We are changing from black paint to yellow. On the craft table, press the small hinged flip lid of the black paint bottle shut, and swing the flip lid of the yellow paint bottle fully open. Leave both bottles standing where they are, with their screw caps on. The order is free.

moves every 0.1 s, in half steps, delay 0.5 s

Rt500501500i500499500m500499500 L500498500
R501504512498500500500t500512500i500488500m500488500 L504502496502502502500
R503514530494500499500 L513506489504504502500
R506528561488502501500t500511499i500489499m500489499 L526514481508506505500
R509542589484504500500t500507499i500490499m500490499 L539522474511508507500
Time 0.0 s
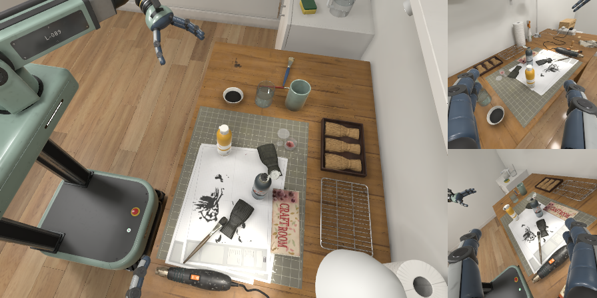C562 R477633248542540581570543443126t500425646i512574647m488574647e431609214 L467639415560536429420518442126t500575645i512426647m488426647e413615440

R511550612482504500500t500506500i500489500m500489500 L547528469511508509500
R510554620482504500500t500506500i500490500m500490500 L554532467513508511500
R509554624480502500500t500506500i500495500m500495500 L554532465513508511500
R509554624480502500500t500507500i500496500m500496500 L554532463513510509500
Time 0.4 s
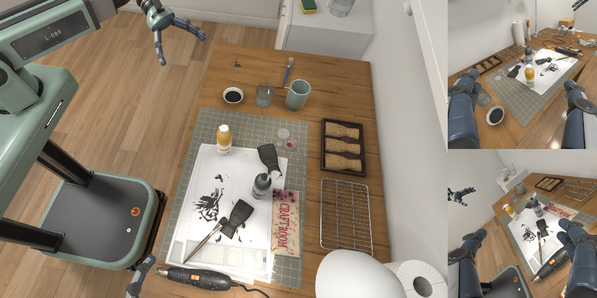C562 R477635252542543580570541441107t500437646i512561647m488561647e431609218 L468640413558538428419518444126t500575645i512426647m488426647e415615439

R509554624480502500500t500499500i500497500m500497500 L554532463513510509500
R509554624480504500500t500508501i500489500m500489500 L554532463513510509500
R509554624482504500500t500503500i500499500m500499500 L554532463513510509500
R507556625482504500500t500508500i500496500m500496500 L552532463513508509500
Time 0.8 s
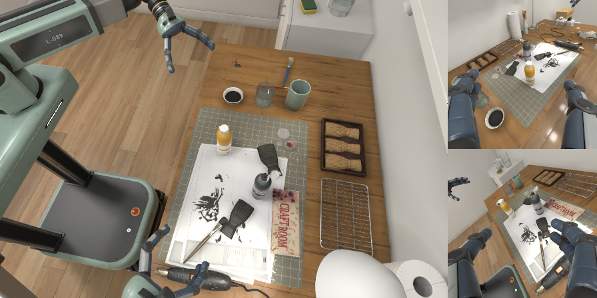C562 R479644271544550574569535436089t500445646i512550647m488550647e430613237 L476645408552546428416517449126t500575645i512426647m488426647e425615436

R507556625482504500500t500500499i500505500m500505500 L552532463513508509500
R509554626480504500500 L552532463513508509500
R509556624480502500500 L552532463513510509500
R511556624480502500500 L552532463511510509500
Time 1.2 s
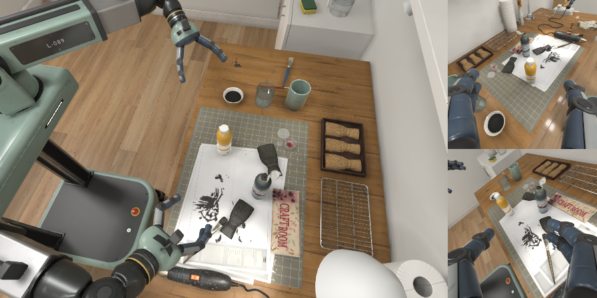C562 R481653291545559568567527431076t500451646i512544647m488544647e429616258 L485651402545554429412515455126t500575645i512426647m488426647e437616432

R511556624482502500500 L550534463511510509500
R511558624482504500500 L550534463513510509500
R512558622482504500500 L550536463513508509500
R514560622480504500500 L548536461513508509500
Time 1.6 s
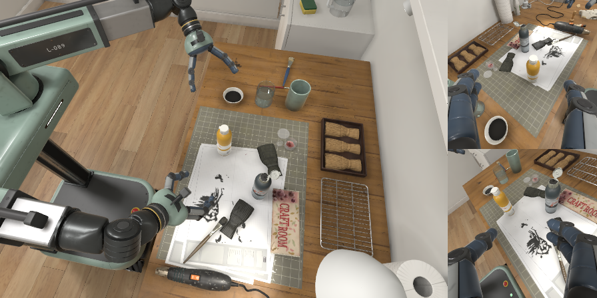C562 R482663311546566560566520428080t500451645i512548647m488548647e429620278 L494657396539562431409513461126t500575645i512426647m488426647e448617426

R516562620480502500500 L546538459513508511500
R518564618482502498500 L544540458513510511500
R520562603484502498500 L538536462511510509500
R522556581486502499500 L528532467509508507500
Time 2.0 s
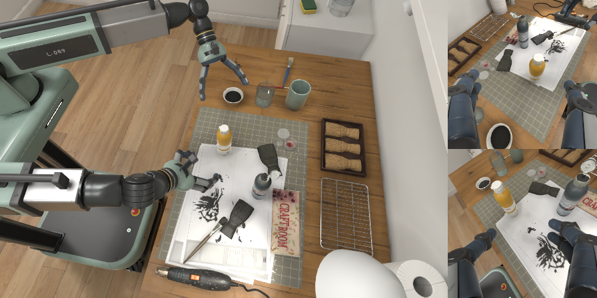C562 R484673331547572552565512425081t500451645i512548647m488548647e431625298 L502663391531568434406511467126t500575645i512426647m488426647e460619421

R517540552490502499500 L516522478508504505500
R509522525494502499500
hold
hold
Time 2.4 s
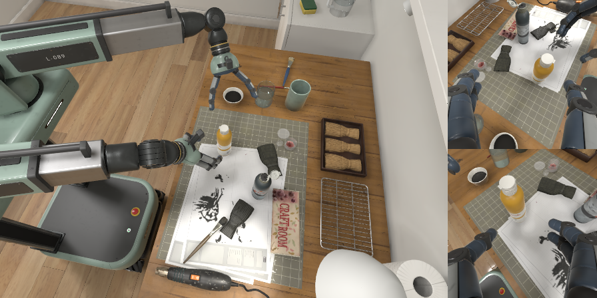C562 R488685352548577542564503423081t500451645i512548647m488548647e434632318 L510670384522575437404507473126t500575645i512426647m488426647e471622415

hold
hold
R500498500
hold
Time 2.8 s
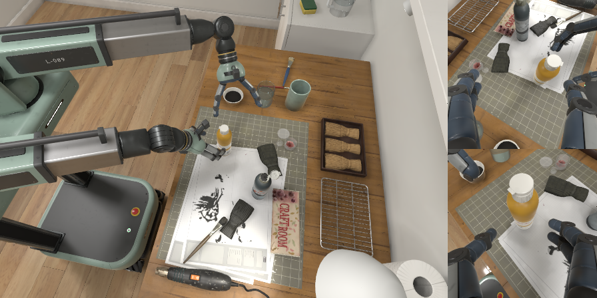C562 R489689357548579539563500422081t500451645i512548647m488548647e437636325 L511673382520577439403506475126t500575645i512426647m488426647e475623412

L500496498
hold
R500496498
L498496498
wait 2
R502500500t500502500i500499500m500499500
R515506508t500506500i500495500m500495500 L498500496
R532514517 L499500492
R545518529i500495500m500495500 L497504488
R551520533i500495500m500495500 L498506484
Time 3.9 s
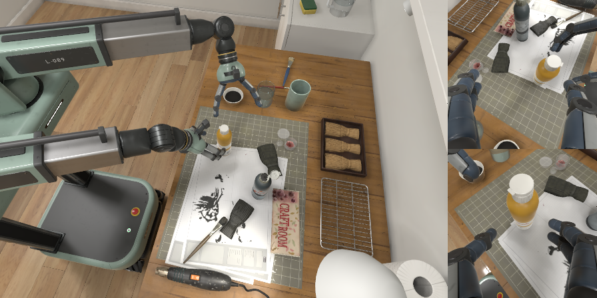C562 R489689357548579539563500422081t500451645i512548647m488548647e437635325 L511672381520577439403506475126t500575645i512426647m488426647e475623411

R543516531t500504500i500495500m500495500 L496508483
R534512524t500505500i500495500m500495500 L498508482
R521506514t500505500i500495500m500495500 L498510484
R509502507t500505500i500495500m500495500 L500512484
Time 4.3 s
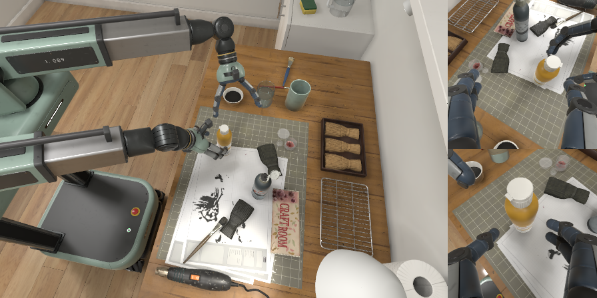C562 R494691359548579539563500422071t500456645i512544647m488544647e441637327 L511673381520577439403506475126t500575645i512426647m488426647e475623411

Rt500505500i500495500m500495500 L499512486
Rt500505500i500495500m500495500 L501512486
Rt500505500i500495500m500495500 L501512488
Rt500505500i500495500m500495500 L501512490
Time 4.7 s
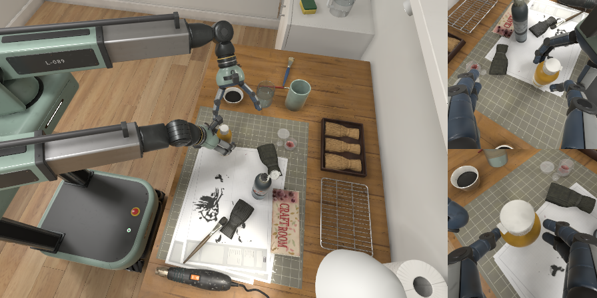C562 R500693364548579539563500422061t500461645i512538647m488538647e447639332 L511674378520577439403506475126t500575645i512426647m488426647e474625408

Rt500499500i500495500m500495500 L501510492500502500500
Ri500495500m500499500 L501506494
Rt500504499i500498499m500498499
Rt500514497i500494498m500493498 L500500496
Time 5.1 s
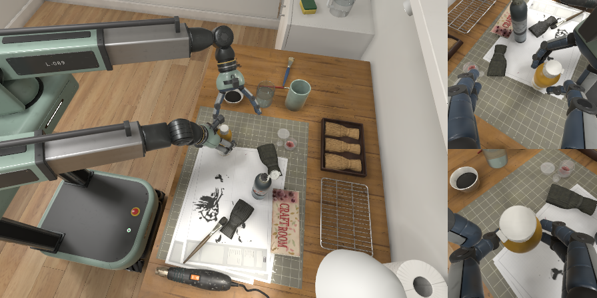C562 R500694364548579539563500422050t500466645i512533647m488533647e448640332 L511677376520577439403506475126t500575645i512426647m488426647e474627407

Rt500521495i500489497m500487497
Rt500521495i500486497m500485497
Rm500484496
Ri500485496
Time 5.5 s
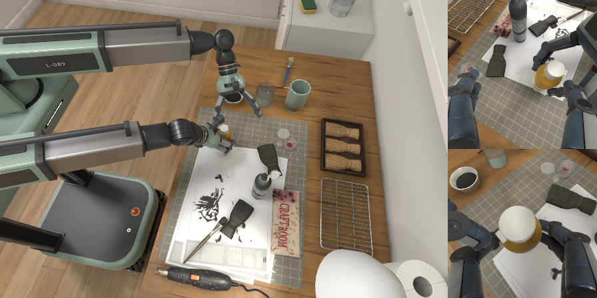C562 R500694364548579539563500422047t500466645i512529647m488531646e448640332 L511678375520577439403506476126t500575645i512426647m488426647e475628406

L503500492
L510502481
L515504475
L518502480
L515496488
L511490493
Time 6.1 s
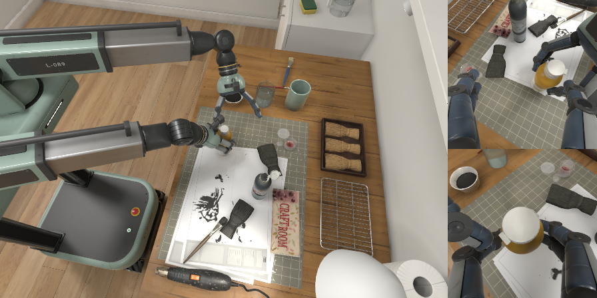C562 R500694364548579539563500422044t500469645i512529646m488531646e448640332 L511678374520577439403506476126t500575645i512426647m488426647e475628406

L505484494
L502478496t500497501
L502474496
L504474496t500496502
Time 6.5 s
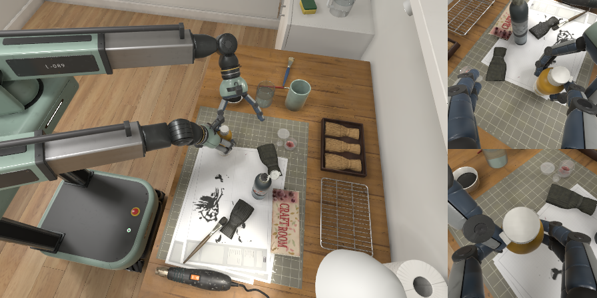C562 R500694364548579539563500422044t500469645i512529646m488531646e448640332 L514679372520577439403505476126t500577645i512426647m488426647e478629403

L511474495
L519476494
L529480493t500499500
L539484492t500501499
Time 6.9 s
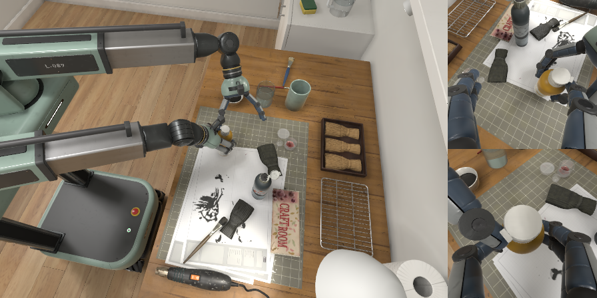C562 R500694364548579539563500422044t500469645i512529646m488531646e448640332 L515676371520577439403506476126t500577645i512426647m488426647e478627403

L543492490
L545498491
L539504492
L531506493
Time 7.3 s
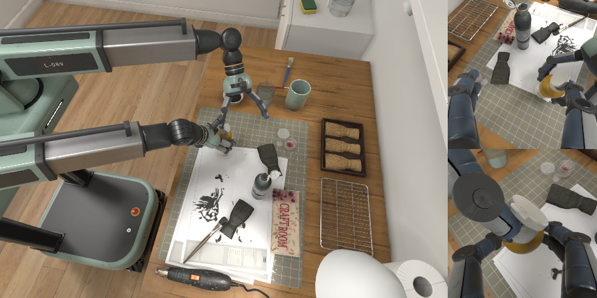C562 R500694364548579539563500422044t500469645i512529646m488531646e448640332 L517673370520577439403506476126t500574646i512426647m488426647e481624402

L521506494
L513504495
L508492503
L507476513
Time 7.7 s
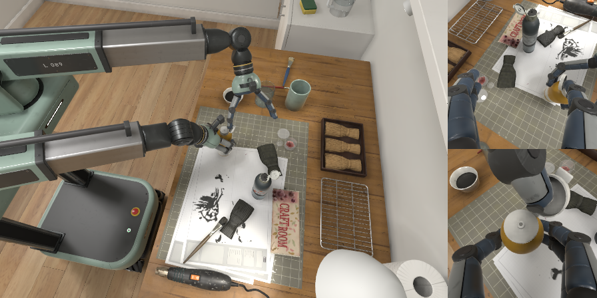C562 R500694364548579539563500422044t500469645i512529646m488531646e448640332 L525673369520577439403505476126t500575645i512426647m488426647e488623401

L506468519
L505474515
hold
hold
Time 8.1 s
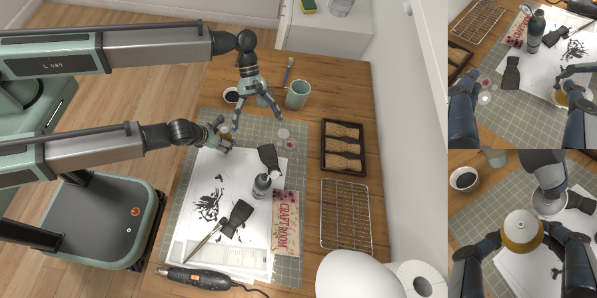C562 R500694364548579539563500422044t500469645i512529646m488531646e448640332 L527673369520577439403505476126t500575645i512426647m488426647e491624401

hold
hold
Rt500510498i500492499m500492499 L505494494500494500500
Rt500499500i500499500m500499500 L511488491500488500500
